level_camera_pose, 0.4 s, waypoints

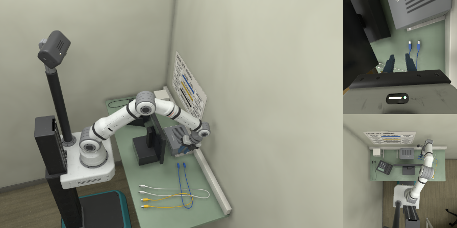R 197 1307 1023, -40 92 0, 91 40 13, 30. Base. Camera 1458, 7 70 71, 100 -10 0
R549827506460592500591540513030 B500500500

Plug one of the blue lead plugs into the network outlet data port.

R551839503458590510591541508030
